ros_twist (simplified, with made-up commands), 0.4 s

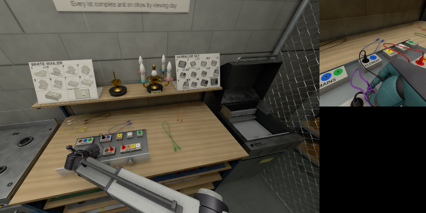R 593 527 70, 42 43 -80, 61 -79 -11, 0, tips 13 42 123, 17 62 122, 6 33 72, -8 29 64, -17 31 57. Base. Camera 37 153 825, 77 -18 -61, -23 -97 0

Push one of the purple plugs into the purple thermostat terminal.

twist: {linear: {x: -0.001, y: 0.000, z: -0.005}, angular: {x: 0.00, y: 0.00, z: 0.00}}
gripper: {position: 0.000}
thumb: {thumb_x: -0.001, thumb_y: -0.002, thumb_z: 0.001}
index: {index_x: 0.000, index_y: 0.000, index_z: 0.000}
middle: {middle_x: 0.000, middle_y: 0.000, middle_z: 0.000}
ring: {ring_x: 0.000, ring_y: 0.000, ring_z: 0.000}
little: {little_x: 0.000, little_y: 0.000, little_z: 0.000}
cmd_vel: {linear: {x: 0.000, y: 0.000}, angular: {z: 0.000}}
